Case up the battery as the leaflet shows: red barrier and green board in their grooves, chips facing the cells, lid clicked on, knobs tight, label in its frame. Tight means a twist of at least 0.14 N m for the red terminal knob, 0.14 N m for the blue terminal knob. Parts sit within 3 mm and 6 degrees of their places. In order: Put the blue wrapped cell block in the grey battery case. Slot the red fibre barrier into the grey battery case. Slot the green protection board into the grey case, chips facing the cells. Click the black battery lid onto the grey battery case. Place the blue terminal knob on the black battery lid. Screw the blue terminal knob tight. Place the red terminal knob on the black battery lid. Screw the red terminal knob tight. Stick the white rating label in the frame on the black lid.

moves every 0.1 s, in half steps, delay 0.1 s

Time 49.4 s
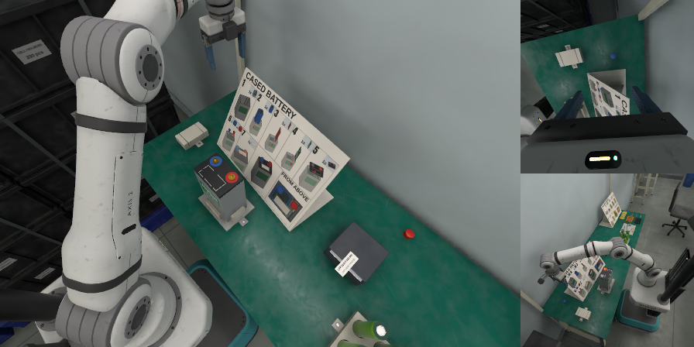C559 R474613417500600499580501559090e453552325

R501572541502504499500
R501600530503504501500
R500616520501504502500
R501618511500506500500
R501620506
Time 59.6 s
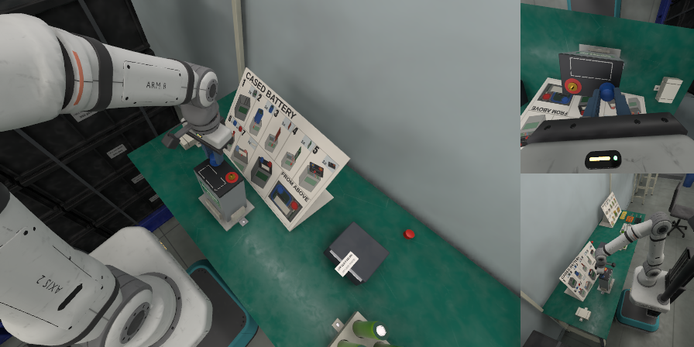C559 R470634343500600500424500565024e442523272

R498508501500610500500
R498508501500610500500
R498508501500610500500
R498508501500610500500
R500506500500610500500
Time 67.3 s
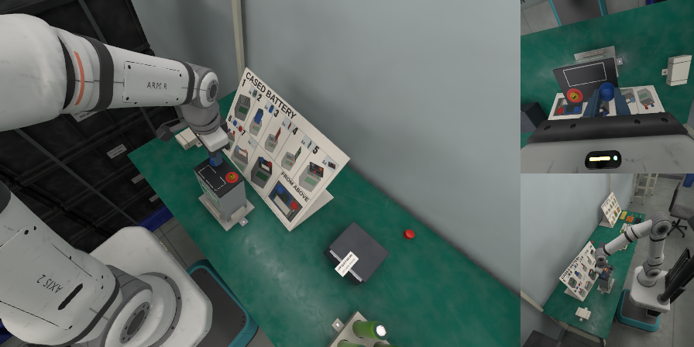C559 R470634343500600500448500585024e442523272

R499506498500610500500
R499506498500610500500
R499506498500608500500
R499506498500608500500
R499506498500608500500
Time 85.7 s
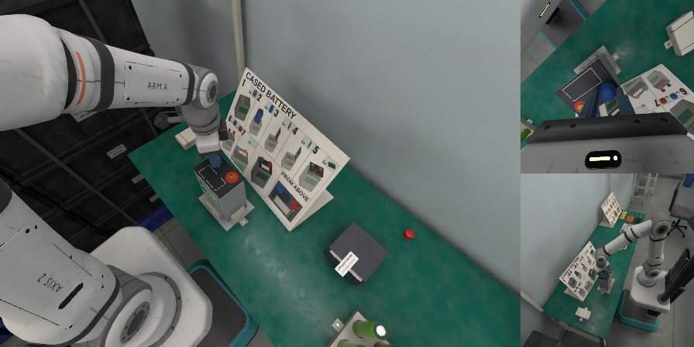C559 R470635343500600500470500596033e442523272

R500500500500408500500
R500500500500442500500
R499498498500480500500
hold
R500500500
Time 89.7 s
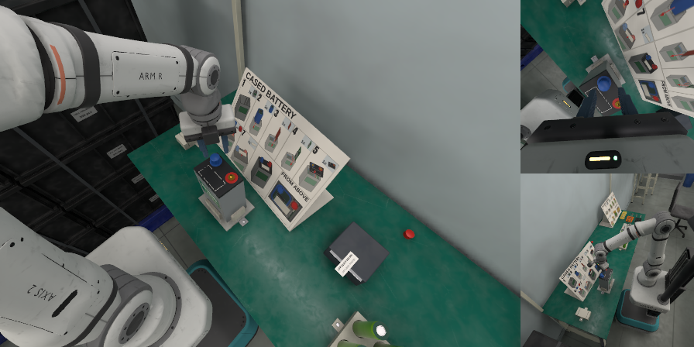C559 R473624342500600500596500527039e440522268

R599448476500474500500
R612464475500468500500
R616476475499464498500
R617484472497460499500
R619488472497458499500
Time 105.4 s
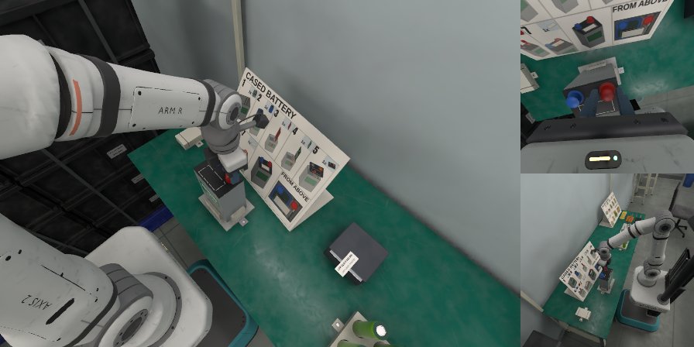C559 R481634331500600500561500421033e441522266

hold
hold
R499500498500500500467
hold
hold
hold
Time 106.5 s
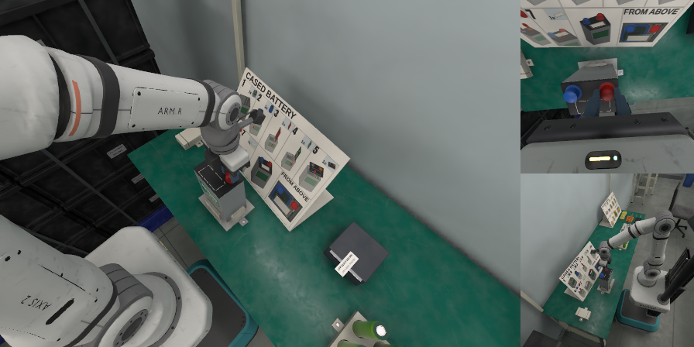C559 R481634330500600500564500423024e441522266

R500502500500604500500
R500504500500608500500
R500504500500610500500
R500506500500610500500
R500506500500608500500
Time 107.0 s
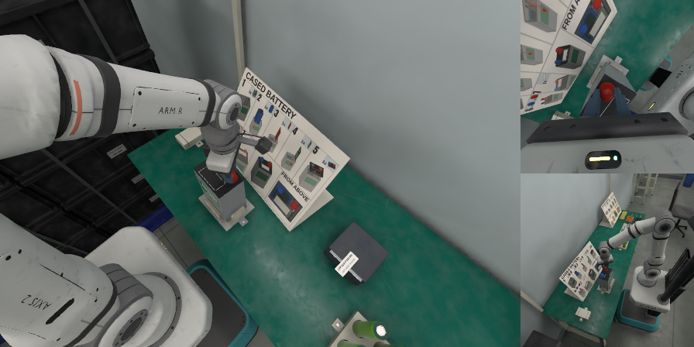C559 R481634331500600500471500404024e441522266

R502506499500608500500
R502506499500610500500
R499506498500610500500
R499506498500608500500
R499506498500608500500
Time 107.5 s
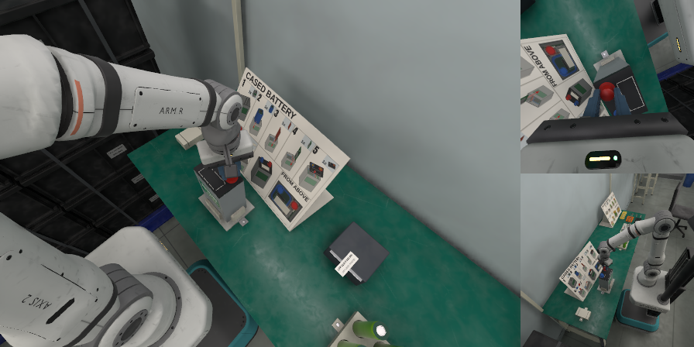C559 R481634331500600500403500476024e441522266

R499506498500608500500
R499506498500610500500
R499506498500610500500
R499506498500608500500
R499506498500608500500
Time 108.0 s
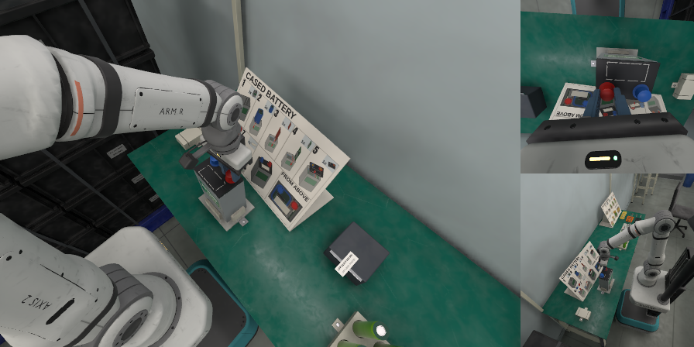C559 R481634331500600500429500571024e441522266

R497506499498608501500
R497506499498608501500
R497506499500610500500
R497506499500610500500
R497506499500608500500
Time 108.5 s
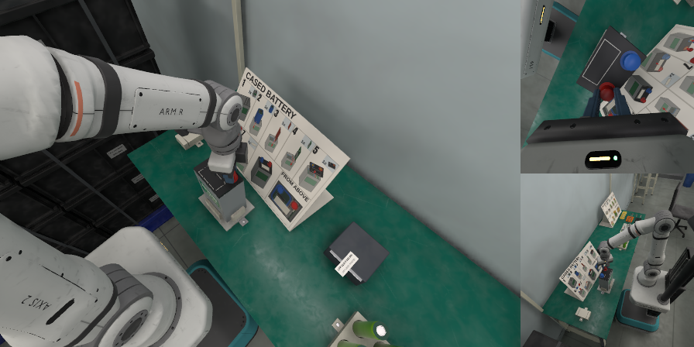C559 R481634331500600500524500597024e441522266

R498506501500608500500
R498506501500610500500
R498506501500610500500
R498506501500608500500
R498506501500608500500
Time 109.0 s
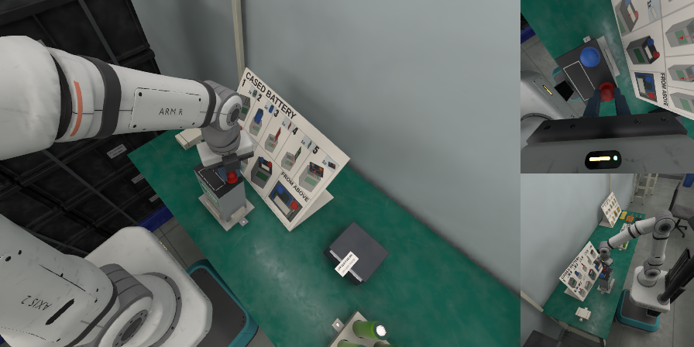C559 R481634330500600500596500529024e441522266

R498506501500602500500
R498506501500564500500
hold
hold
hold
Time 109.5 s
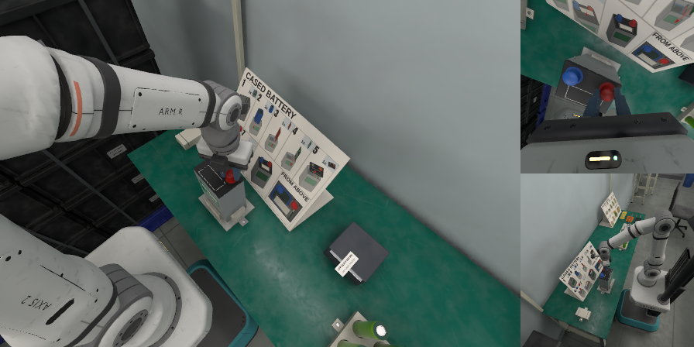C559 R481634330500600500596500471024e441522266

R500504500500500500514
R500504500500500500509
hold
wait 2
R498500501
R500500500500474500500
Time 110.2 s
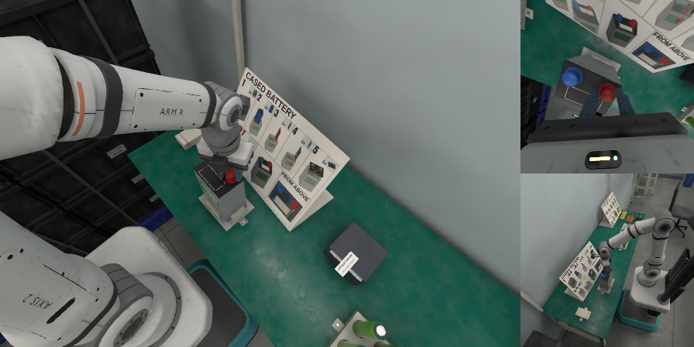C559 R481635330500600500596500471033e441522266

R500498500500432500500
R500498500500402500500
R500498500500392500500
R500498500500392500500
R500496500500392500500
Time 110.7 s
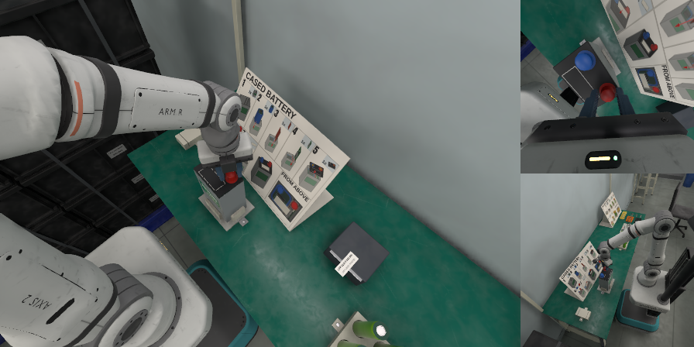C559 R481634331500600500594500535033e441522266

R500498500498392501500
R500500500498390501500
R500500500500390500500
R500500500501392502500
R500500500500392500500
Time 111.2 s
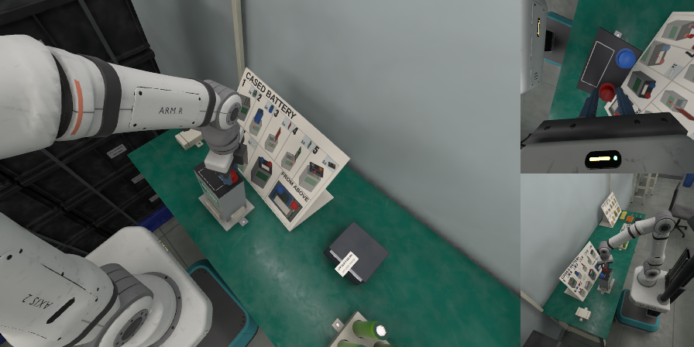C559 R481634331500600500518500598033e441522266

R501500502500392500500
R500498500500392500500
R499500498500392500500
R500500500500392500500
R500500500500392500500
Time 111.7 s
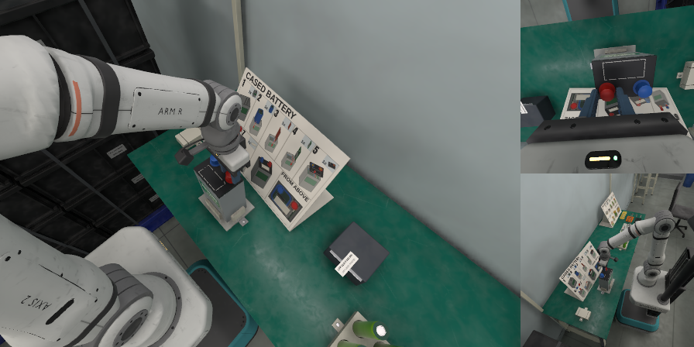C559 R481634331500600500426500567033e441522266

R500500500500390500500
R500500500500390500500
R500500500500392500500
R500500500500392500500
R500500500500392500500
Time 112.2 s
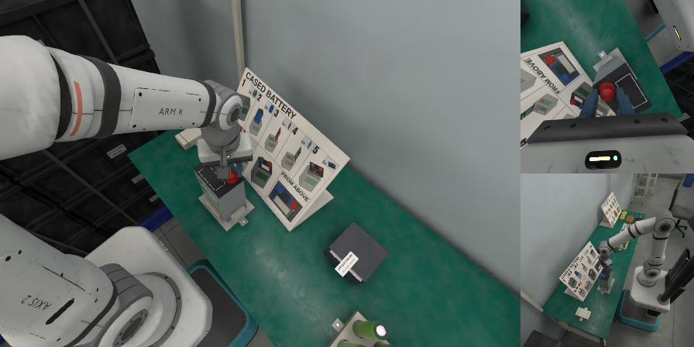C559 R481634331500600500404500471033e441522266

R500500500499392498500
R500500500499392498500
R500498500500392500500
R500498500500392500500
R500500500500390500500
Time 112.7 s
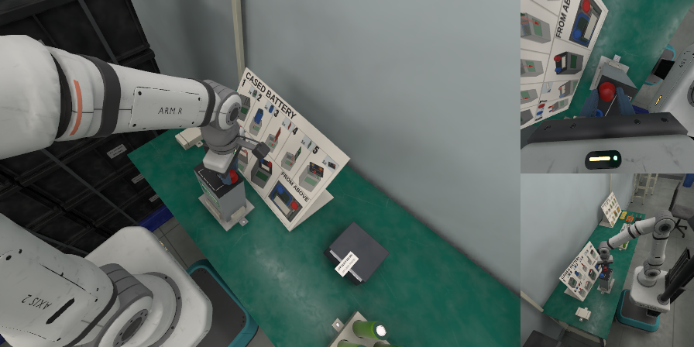C559 R481634331500600500476500403033e441522266

R500500500500390500500
R500500500500392500500
R500500500500416500500
R500500500500460500500
hold
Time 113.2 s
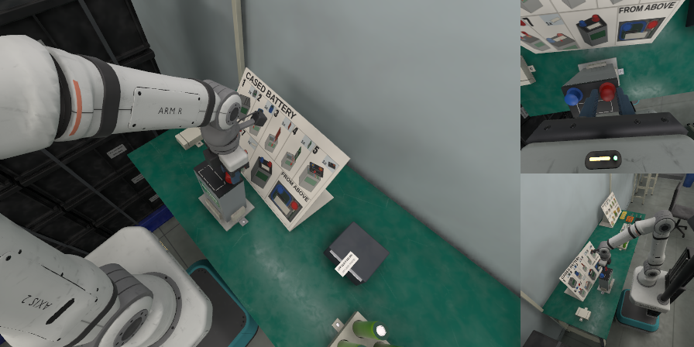C559 R481634331500600500566500425033e441522266

hold
R499500498500500500467
hold
hold
hold
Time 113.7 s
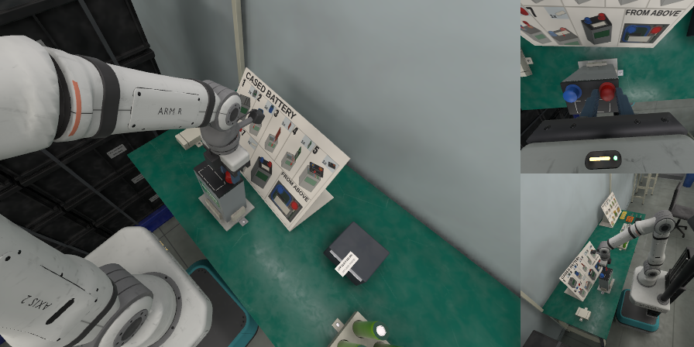C559 R481634331500600500569500428026e441522266

hold
hold
R500500500500508500500
R500500500500546500500
R500502500500586500500
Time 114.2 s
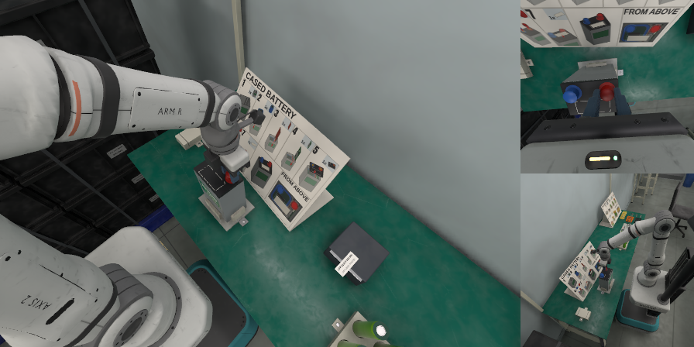C559 R481634330500600500564500423025e441522266

R500502500500604500500
R500504500500608500500
R500504500500610500500
R502506499500610500500
R502506499500608500500
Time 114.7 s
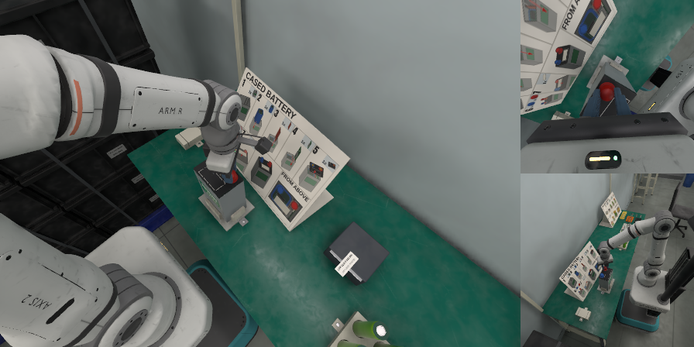C559 R481634331500600500471500404025e441522266

R502506499500608500500
R502506499500608500500
R501506497500608500500
R499506498500610500500
R499506498500610500500
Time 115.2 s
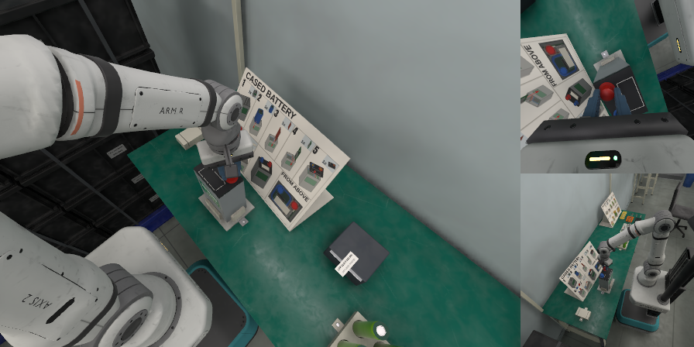C559 R481634331500600500403500476025e441522266

R499506498500608500500
R499506498500608500500
R499506498500608500500
R499506498500608500500
R499506498500610500500
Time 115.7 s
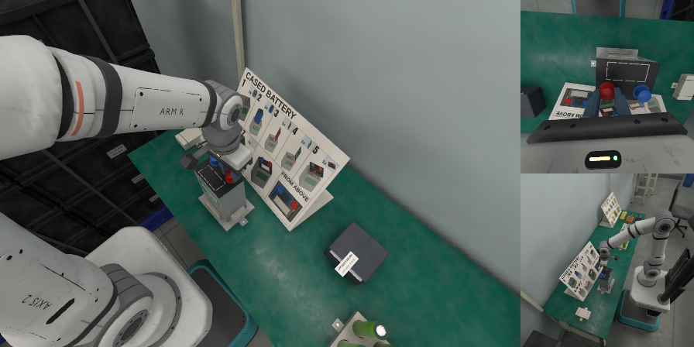C559 R481634331500600500429500570025e441522266

R497506499498610501500
R497506499498608501500
R497506499500608500500
R497506499500608500500
R497506499500608500500
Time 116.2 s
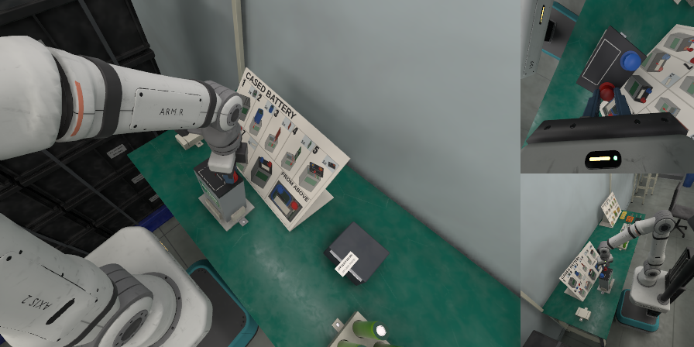C559 R481634331500600500524500597025e441522266

R498506501500610500500
R498506501500610500500
R498506501500608500500
R498506501500608500500
R498506501500608500500
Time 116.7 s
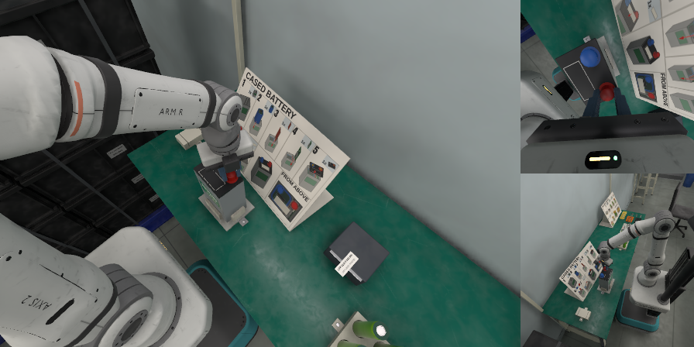C559 R481634330500600500596500530025e441522266

R498506501500602500500
R498506501500564500500
hold
hold
hold
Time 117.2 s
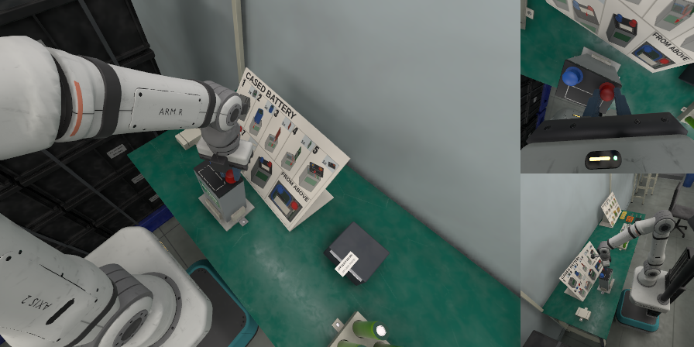C559 R481634330500600500596500471025e441522266

R501506502500500500514
R501506502500500500508
hold
hold
R497498499500474500500
R499498498500432500500
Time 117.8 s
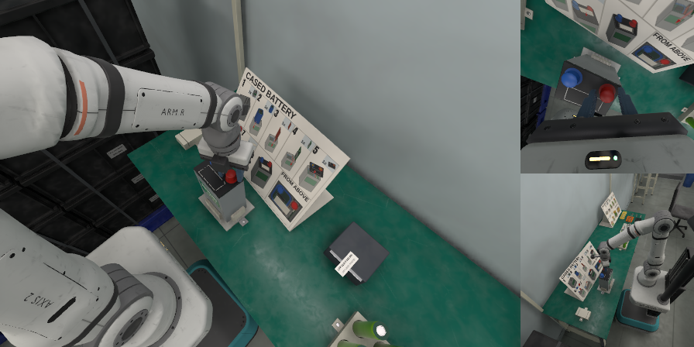C559 R481635331500600500596500471037e442522267

R500498500500402500500
R500496500500392500500
R500496500500390500500
R500498500500392500500
R500498500498392501500
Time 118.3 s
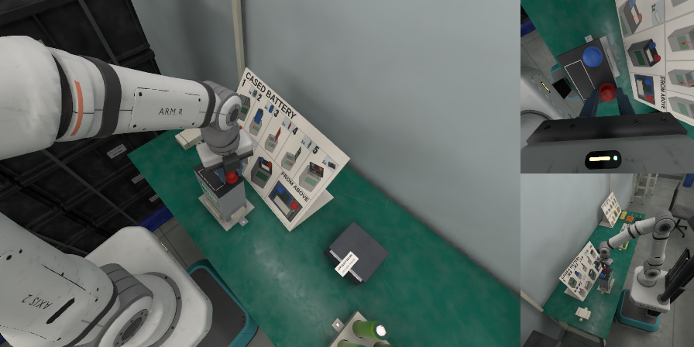C559 R481634331500600500585500553033e441522266

R500500500498392501500
R500500500500392500500
R500500500501392502500
R500500500500390500500
R500500500500390500500
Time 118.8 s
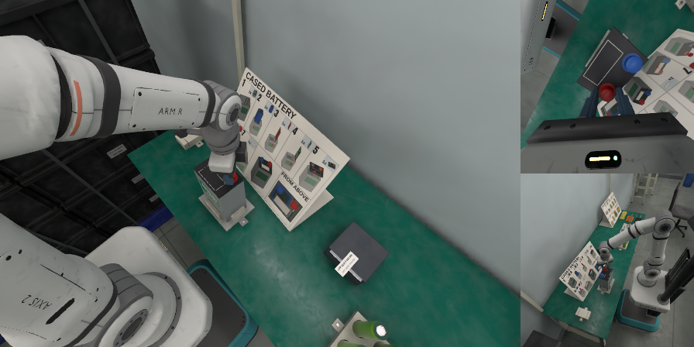C559 R481634331500600500499500600033e441522266

R500500500500392500500
R500500500500392500500
R500500500500392500500
R500500500498392501500
R500500500498392501500
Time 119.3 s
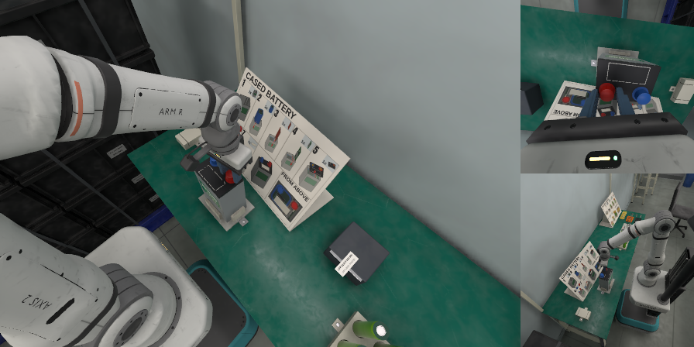C559 R481634331500600500413500550033e441522266

R500500500500392500500
R500498500502392499500
R500498500500390500500
R500500500500390500500
R500502500500392500500
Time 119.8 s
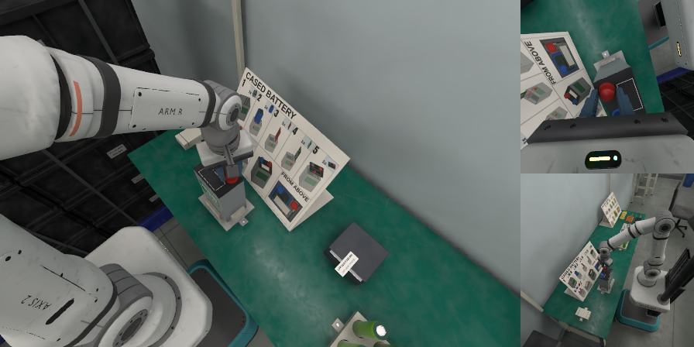C559 R481634331500600500412500452033e441522266

R499500498500392500500
R500500500500392500500
R500500500500392500500
R500500500500392500500
R500498500500392500500
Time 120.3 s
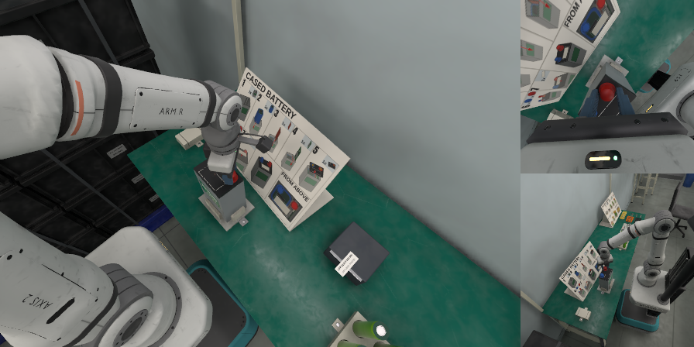C559 R481634331500600500496500400033e441522266

R500498500500392500500
R500500500500416500500
R500500500500458500500
hold
hold
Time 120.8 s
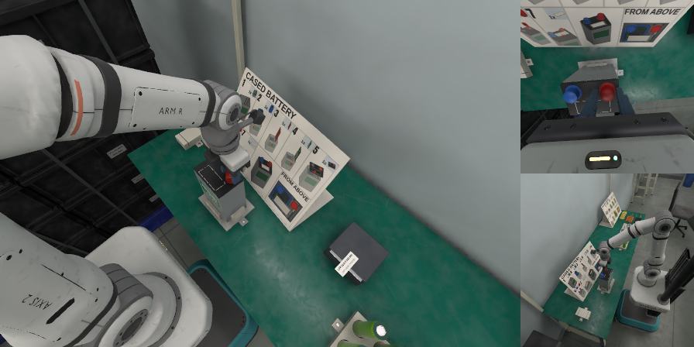C559 R481634331500600500569500427033e441522266

R500500500500502500467
hold
hold
hold
hold
hold
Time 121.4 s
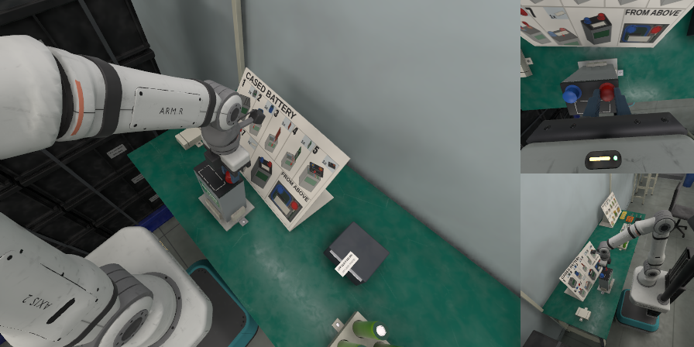C559 R481634331500600500569500427024e441522266

R500500500500508500500
R500500500500546500500
R500502500500586500500
R500504500500604500500
R500504500500608500500
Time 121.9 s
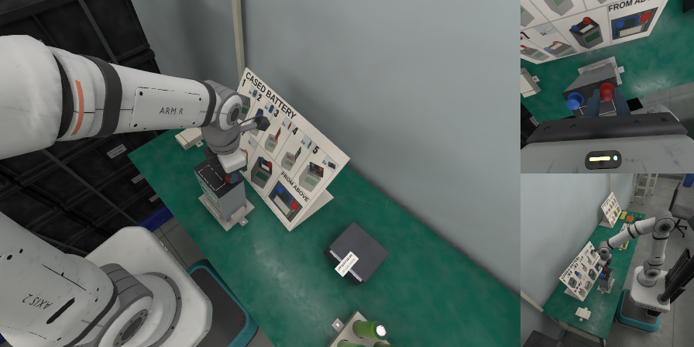C559 R481634331500600500541500409024e441522266

R500504500500608500500
R500506500500608500500
R500506500500610500500
R500506500500610500500
R500506500500608500500
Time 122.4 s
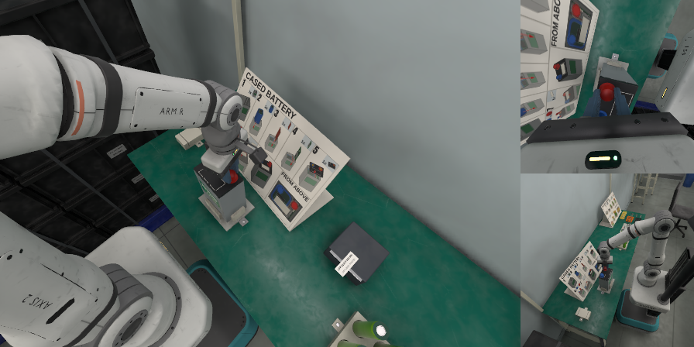C559 R481634331500600500443500418024e442522266

R499506498500608500500
R499506498500610500500
R499506498499610498500
R499506498499608498500
R499506498500608500500
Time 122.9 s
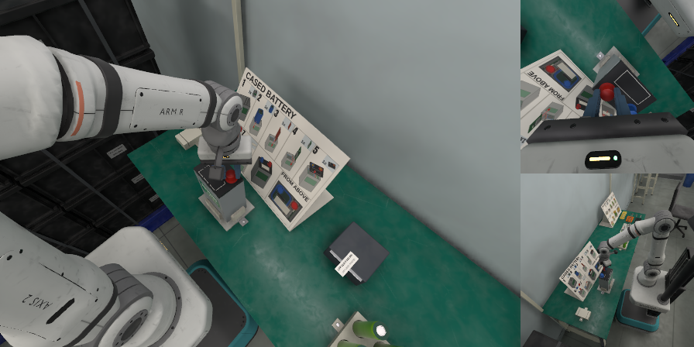C559 R481634331500600500400500507024e441522266

R499506498500608500500
R499506498500608500500
R499506498500610500500
R499506498500610500500
R499506498500608500500
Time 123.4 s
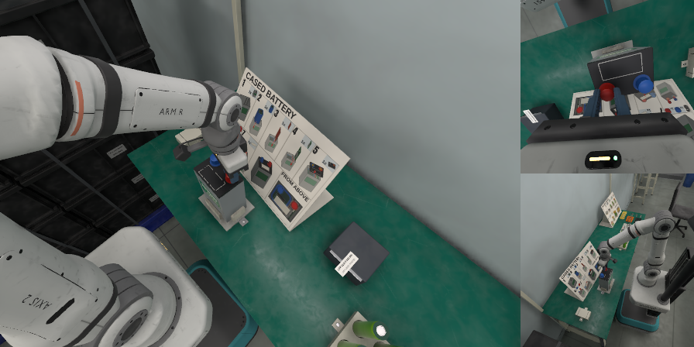C559 R481634331500600500454500589024e441522266

R499506498500608500500
R499506498500608500500
R498506501500608500500
R498506501500610500500
R498506501500610500500
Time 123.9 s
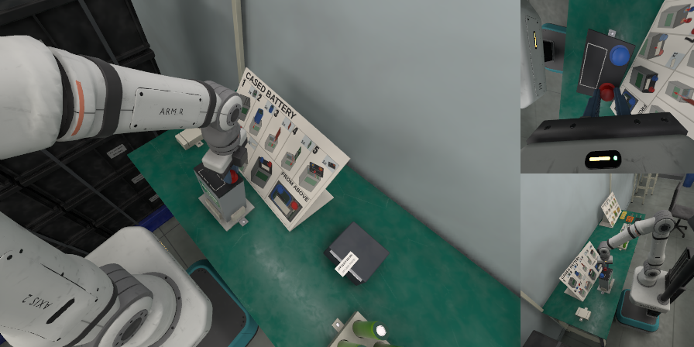C559 R481634331500600500552500585024e442522266

R500506500500608500500
R500506500500608500500
R500506500500610500500
R500506500500602500500
R500506500500562500500
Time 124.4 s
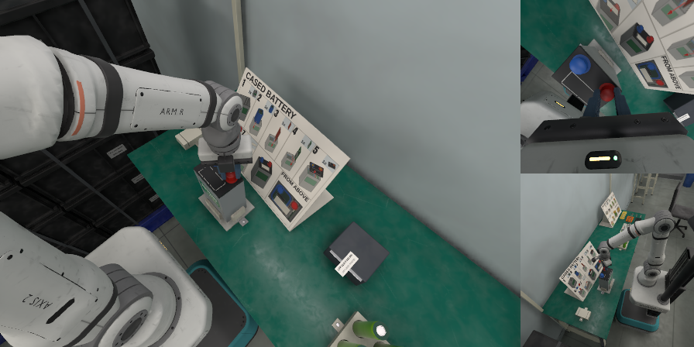C559 R481634331500600500600500499024e442522266

R500506500500522500500
hold
hold
R500506500500498500514
R500506500500500500509
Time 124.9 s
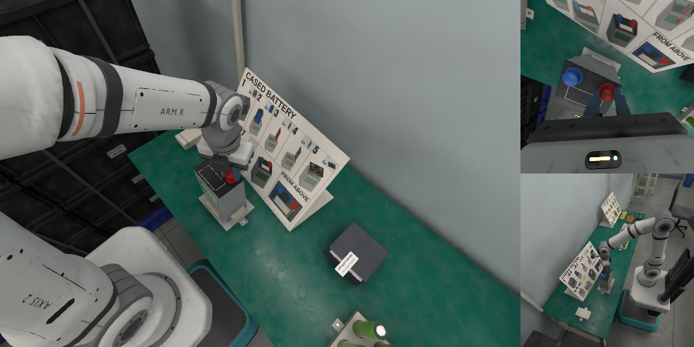C559 R481634331500600500596500471024e442522266

hold
hold
R499498498500492500500
R500498500500458500500
R500498500500420500500
